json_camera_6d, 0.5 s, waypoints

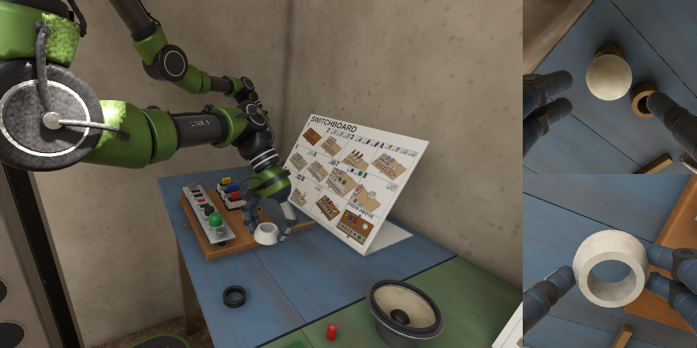R 15 125 590, -3 93 36, -80 -24 54, 50, tips 0 -33 145, 12 34 147, -12 33 146. L -17 -118 1128, -3 93 36, 92 17 -36, 55, tips 0 37 146, 12 -35 146, -12 -36 147. Base. Camera 1226, 3 -93 -36
{"right": {"position": [0.015, 0.125, 0.590], "rotation": [-0.593, 0.273, -0.757, -0.804, -0.240, 0.544], "gripper": 0.050, "thumb": [0.000, -0.033, 0.145], "index": [0.012, 0.034, 0.147], "middle": [-0.012, 0.033, 0.146]}, "left": {"position": [-0.017, -0.118, 1.128], "rotation": [0.400, -0.323, 0.858, 0.916, 0.173, -0.362], "gripper": 0.055, "thumb": [0.000, 0.037, 0.146], "index": [0.012, -0.035, 0.146], "middle": [-0.012, -0.036, 0.147]}, "base": [0.000, 0.000, 0.000]}

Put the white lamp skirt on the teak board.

{"right": {"position": [-0.011, 0.061, 0.687], "rotation": [-0.555, 0.279, -0.783, -0.830, -0.239, 0.504], "gripper": 0.034, "thumb": [0.000, -0.013, 0.140], "index": [0.012, 0.016, 0.143], "middle": [-0.012, 0.016, 0.142]}, "left": {"position": [-0.017, -0.118, 1.129], "rotation": [0.400, -0.323, 0.858, 0.916, 0.172, -0.362], "gripper": 0.055, "thumb": [0.000, 0.037, 0.146], "index": [0.012, -0.035, 0.146], "middle": [-0.012, -0.035, 0.147]}, "base": [0.000, 0.000, 0.000]}
